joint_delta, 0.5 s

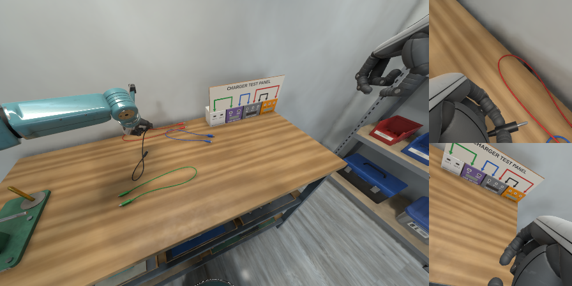R joints 133 63 -83 103 99 -104 44, 442 -322 346, -24 4 -97, 97 -4 -24, 11, tips 17 29 106, 17 66 108, 6 43 74. L joints 105 44 -103 90 64 -73 165, 649 282 101, 59 -37 -72, 4 -88 48, 1, tips 18 -35 106, 19 -56 108, 6 -45 64. Torso joints 266. Base. Head 0 43. Camera 168 0 476, 73 0 -68, 0 -100 0

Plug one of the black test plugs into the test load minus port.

R503498502497502497500501t500500500i500499499m500500500 L410454643450447394577499t500497499i500503499m500500500 T498 B500500500
